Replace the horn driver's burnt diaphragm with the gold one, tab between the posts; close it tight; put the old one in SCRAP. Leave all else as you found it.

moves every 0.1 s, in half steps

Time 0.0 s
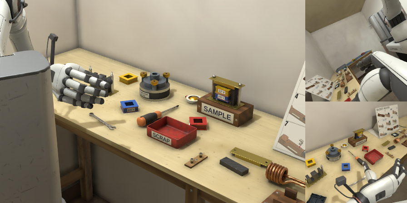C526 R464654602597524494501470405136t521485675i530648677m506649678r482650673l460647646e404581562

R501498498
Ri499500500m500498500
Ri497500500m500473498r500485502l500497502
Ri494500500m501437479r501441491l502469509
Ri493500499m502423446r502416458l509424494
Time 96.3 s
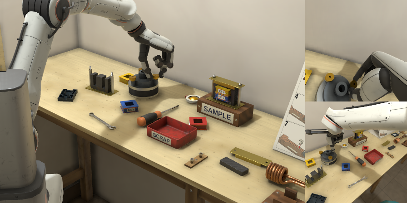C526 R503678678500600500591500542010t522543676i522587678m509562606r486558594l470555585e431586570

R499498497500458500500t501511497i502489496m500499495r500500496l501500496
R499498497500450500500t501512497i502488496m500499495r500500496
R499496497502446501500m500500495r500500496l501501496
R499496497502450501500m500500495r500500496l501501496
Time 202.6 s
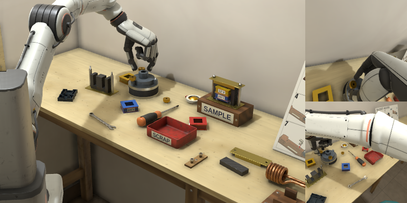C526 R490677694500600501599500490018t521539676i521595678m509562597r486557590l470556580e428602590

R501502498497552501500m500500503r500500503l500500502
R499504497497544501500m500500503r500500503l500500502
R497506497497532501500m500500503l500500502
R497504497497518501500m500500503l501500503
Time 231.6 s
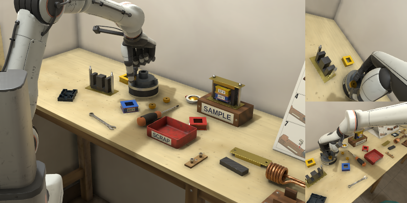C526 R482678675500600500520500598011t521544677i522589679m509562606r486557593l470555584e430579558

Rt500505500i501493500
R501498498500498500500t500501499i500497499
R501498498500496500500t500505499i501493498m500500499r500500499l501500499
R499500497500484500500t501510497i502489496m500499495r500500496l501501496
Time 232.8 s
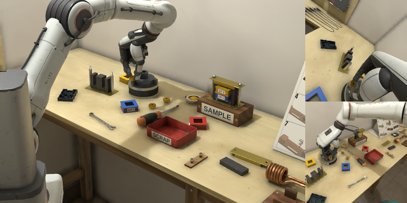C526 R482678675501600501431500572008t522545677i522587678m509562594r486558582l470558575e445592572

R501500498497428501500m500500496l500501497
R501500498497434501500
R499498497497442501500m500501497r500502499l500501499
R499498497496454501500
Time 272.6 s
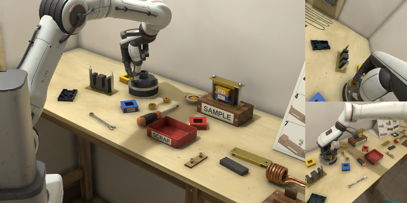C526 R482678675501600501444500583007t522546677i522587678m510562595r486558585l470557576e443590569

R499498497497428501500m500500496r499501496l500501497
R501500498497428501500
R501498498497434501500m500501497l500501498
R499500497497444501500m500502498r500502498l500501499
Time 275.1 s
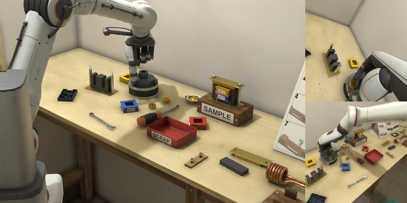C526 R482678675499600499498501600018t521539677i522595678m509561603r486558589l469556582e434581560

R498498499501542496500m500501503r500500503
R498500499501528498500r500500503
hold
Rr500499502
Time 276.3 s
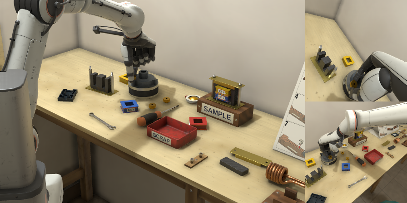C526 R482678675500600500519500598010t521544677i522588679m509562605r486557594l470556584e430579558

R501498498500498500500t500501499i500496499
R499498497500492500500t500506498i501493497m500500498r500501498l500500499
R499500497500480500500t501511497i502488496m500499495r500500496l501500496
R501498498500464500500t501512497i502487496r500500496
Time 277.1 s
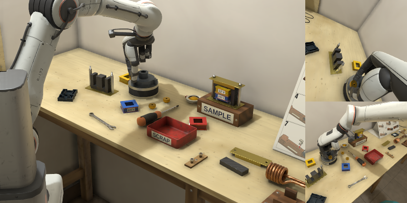C526 R482678675501600500468500595008t522545676i522586678m509562597r486557587l470557578e439585564

R501498498499428502500m500500496r500501496l500501497
R501498498499428502500
R501500498497428501500m500500496r500501496l500501497
R501500498497430501500m500500496
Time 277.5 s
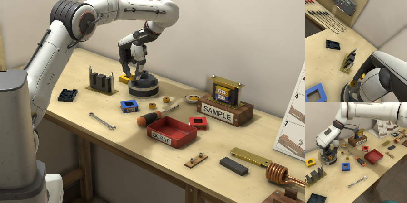C526 R482678675501600501424500564008t522545676i522586678m509562593r486558582l470558574e448597576

R499500497497436501500
R499500497497444501500m500501497r499502499l500501499
R499500497496456501500
R499500497496470499500
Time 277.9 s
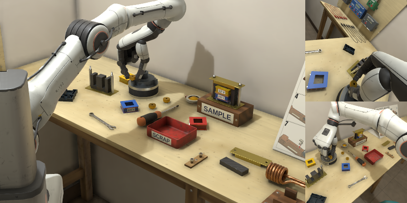C526 R482678675500600501404500527008t522545676i522587678m510563589r486559580l469560573e455614587

R499500497498484499500m500501500r500502499
hold
hold
R501498498498508499500t499509497i501490497
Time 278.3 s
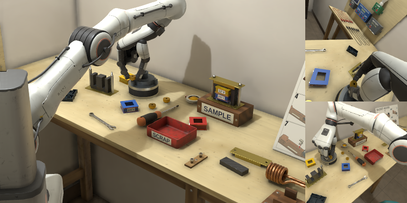C526 R482678675500600501402500520009t522545676i522587678m510564589r486561579l469560572e456619589

R501498496498518499500t500503499i501497499
R501498496500534500500t500499500i500501500r500499500
R501496498500550500500t501498500i500501500
R501494498502564501500t501498500i499501500
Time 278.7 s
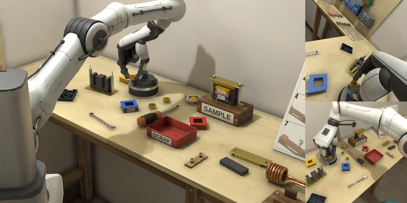C526 R482678675500600499410500543011t521544676i522589678m510564589r486560580l469560572e453608583

R499494497503572499500t501497500i500502500
R499494496503576499500t500495500i499505499m500499502r500500502l500499502
R499494497504576499500t500496500i500505499m499501505r500499502
R499494497505578497500m499499507r500498508l501497507
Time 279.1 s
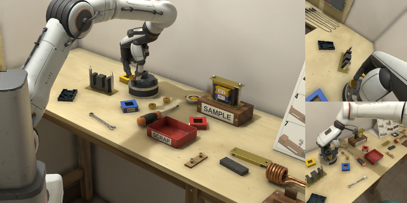C526 R483678675499600498446501584018t522539676i521593678m509564591r486560581l468559574e444591570

R497496497503578497500i500501500m500496508r500498506l502496506
R497496497503574497500m500498509l501498507
R497496497503566497500m500500507r500500503l501499506
R497494497503554499500m500502505r500500503l500501504
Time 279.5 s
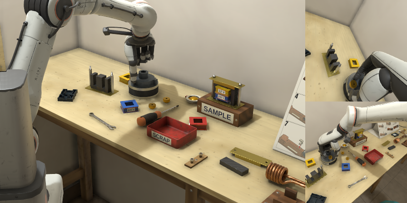C526 R482678675499600499498501600018t522539676i522595678m509561601r486558588l470556582e434581560

R497498497503542499500m500500503l500500503
R498500499503528497500m500500503r500500503
Rr500500503
Rl501500500
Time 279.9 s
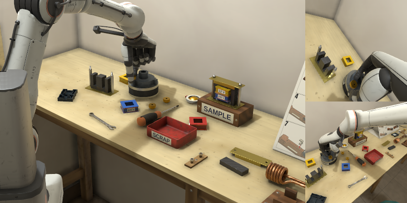C526 R482678675500600500520500598018t522539676i522595678m509561605r486558592l469555585e430579558

Rr500499502
hold
Rt500503500i500497500
R499498497t500504500
Ri500496500
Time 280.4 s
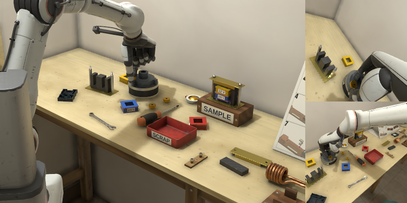C526 R482678675500600500520500598014t522542676i522593678m509562605r486557594l470556585e430579557

R499498497498498499500t500503500i500496500
Rt499503500
R499498497500498500500i500496500
R499498497500492500500t499499500i500496500
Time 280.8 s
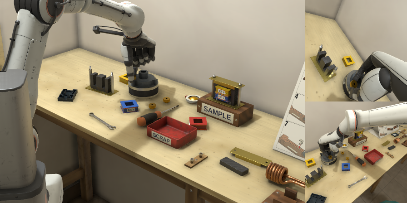C526 R482678675501600500518500598010t521544676i522589678m509562605r486557594l470556585e430579558

R501498498500480500500t500499500i499500500
R501500498500464500500t500504499i500496499m500500499r500501499l500500499
R501500498499450502500t501509498i501492497m500500496r500500496l500500496
R500498500499440502500t501512497i502488496m500499495l501500496
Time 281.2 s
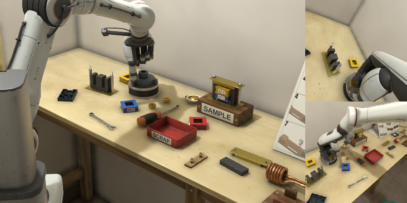C526 R482678675501600499487501599008t522545676i522588678m509562603r486557591l470556582e434581561

R498498499500434500500m500500495r500500496l501501496
R499498497499430502500t500511497m500500495r500500496l501501496
R499498497499428502500m500500495r499500496
R501498498499428502500m500500496r499501496l500501497
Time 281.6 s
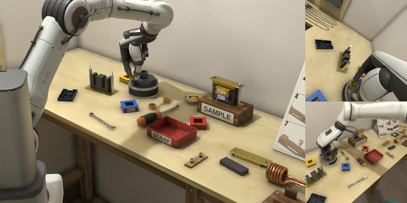C526 R482678675502600500438501579008t522546676i522587677m510562597r486557587l470557578e443590569

R499498497499428502500m500500496r500501496l500501497
R499498497497430503500m500500496r500501496l500501497
R499498497497436501500m500500496r500501496l500501497
R499500497497444501500m500501496l500501497
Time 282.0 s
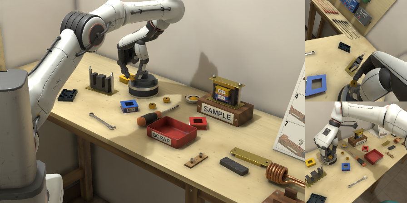C526 R482678675501600502408500539008t522546676i522588677m510562592r486558582l469558574e452605581

R499498497496456501500r499502498l500501498
R499498497496470501500
R497500497497484501500m499501499r499502499
hold
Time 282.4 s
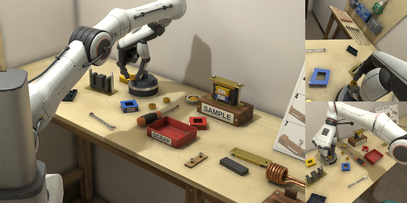C526 R482678675500600501402500521008t522546676i522588677m509564590r485560580l469559573e456618589

hold
R499498497498500499500
hold
R499498497500504500500t500505499i501495499
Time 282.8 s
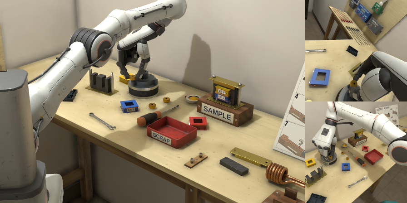C526 R482678675500600500402500521008t522546676i522588677m509564589r485560580l469559572e456620589

R499498497500510500500t501500500i500499500
R499498496500524500500t500499500i500501500
R499496497500544500500t500498500i500501500
R499494497502558501500t500498500i500502500
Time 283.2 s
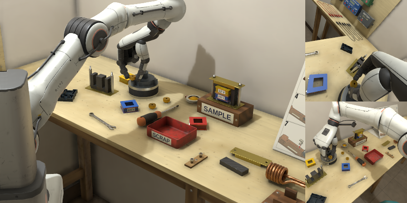C526 R482678675500600499410500544012t522544676i522590678m509564589r485560580l469559572e454610585

R499494497503568499500i500502500
R499494497503574499500t501499500
R499494497504576499500t500497500i499502500m500501504r500498505l500500504
R499494496505576497500m500500507l500499505
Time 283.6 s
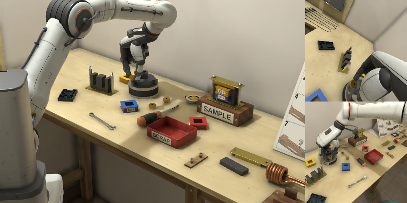C526 R482678675499600498446501584016t522541676i522593678m509564591r485559583l469559575e445593572

R499494496503578497500t499497500i499502500m500499506r501496506l501497508
R497494497503576499500i500501500m500498510r500499508l501498505
R499496497503568497500m500500506l500500504
R499496497503562497500m500502505r500501505l500500502
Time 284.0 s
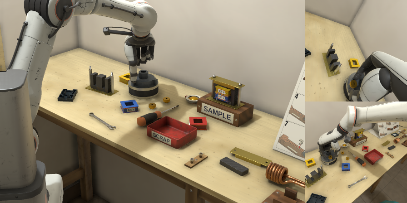C526 R482678675499600499498501600018t521539676i522595678m509562601r486557591l469557581e435582561

R496496499503548497500m500500503r500500503l501500502
R496498499503534497500m500499504r500500502
R498500499501520498500m500499504l501499502
hold
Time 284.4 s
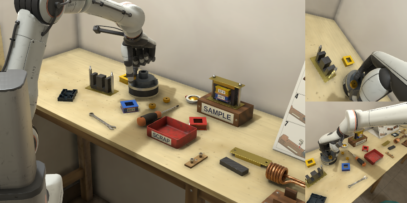C526 R482678675499600500520500598018t521539676i522595678m509562605r486557594l470556584e430579558

R500496500501500498500
hold
R499498497i500499500
Rt500503500i500496500
hold
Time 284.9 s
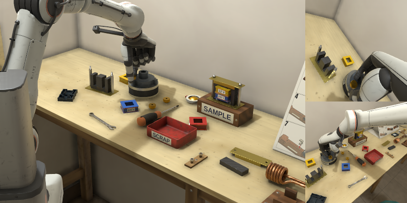C526 R482678675500600500520500598017t521540676i522594678m509562605r486557594l470556584e430579558

R501498498500498500500t500503500i500495500
Rt500503500i500495500
R499498497500498500500i500495500
Rt500503500i500495500
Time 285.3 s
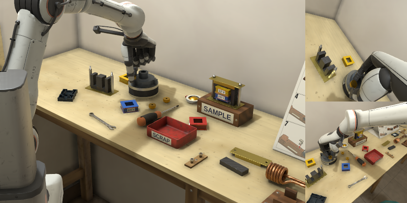C526 R482678675500600500519500598011t521544676i522588678m509562606r486557594l470556584e430579558

R499498497500486500500t500503501i500500499
R499498497500470500500t500499500i500497499
R501500498500456500500t500504499i501492498m500500498r500500498l500500499
R501498498500446500500t501508497i502487497m500499495r500500496l501500496
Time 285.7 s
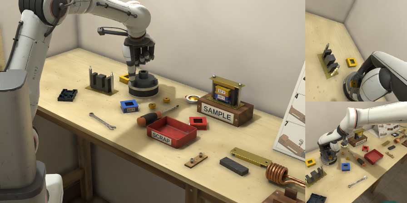C526 R482678675501600500498500600010t522544677i522588678m509562605r486557594l470556584e433581560

R501498498500438500500t500511497i502486496r500500496l501501496
R501498498499430502500t501511497m500500495r500500496l501501496
R499498497499428502500i502487496m500500495r500500496l501501497
R501500498499428502500t501511497r500501496l501501497
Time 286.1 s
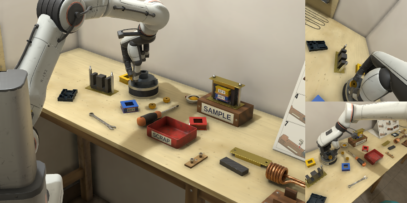C526 R482678675501600500450500586008t522545676i522586678m509562599r486557588l470557579e442589568

R501500498497428501500m500500496r500501496l500501497
R501500496497428501500m500500496r500501496l500501497
R499500496497432501500
R499500496496440501500t500511497m500500496r500501496l500501497
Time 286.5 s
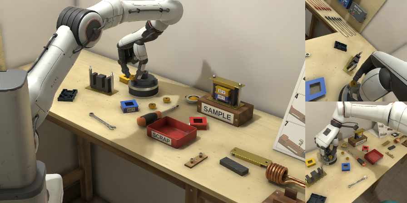C526 R482678675501600502412500548008t522545676i522586678m509562594r486558583l470558575e451603580

R501500498496450501500m500500496l500501497
R501500498496464501500
R499500496497478501500m500501497r499502498
R499500496498490499500
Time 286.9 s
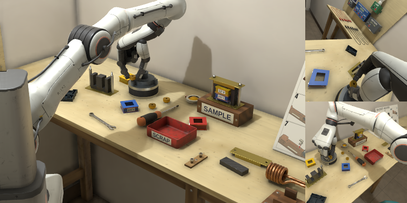C526 R482678675500600501402500521008t522545676i522586678m510563590r486559580l469559572e455618589

hold
hold
R501500496498508499500t500508498i502490497r500501500
R501500496498518499500t500503499i500497499
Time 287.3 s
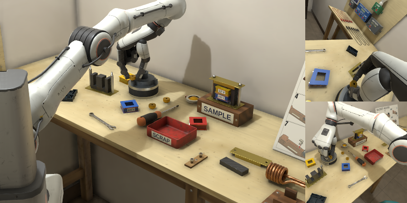C526 R482678675500600500403500522009t522545676i522586678m510563589r486560580l469559572e455618589

R501498496500536500500t501499500i500501500r500499500
R501496498500552500500t501498500i500501500r500499500
R501494496500562500500t501498500i500502500
R501496498503572499500t500497500i499502500
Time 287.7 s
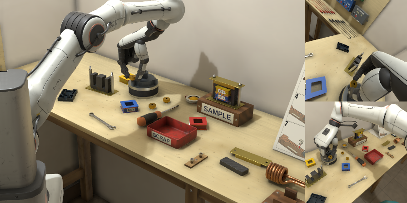C526 R482678675500600498416501554012t522543676i522589678m510563589r486559580l469559572e451604580

R499494497503578499500t500496500i499505499m500499503r500500502l500499502
R499494496504578499500r500497504
R499496496505578497500i500503500m499499510r500498508l501497507
R497496497503578497500m499499507r500499506l501498505
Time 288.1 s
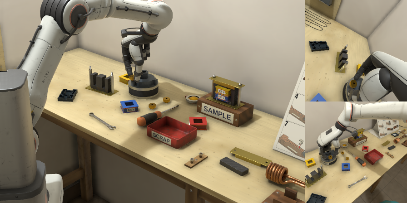C526 R483678675499600499459501591017t522539676i521594678m509562593r486557584l469557575e441588567

R497496497503574499500r500500504
R499496497503564499500m500500503r500500503l501498504
R497496497503554497500m500500503r500500503
R496498499503542497500m500500503r500500503l501499503
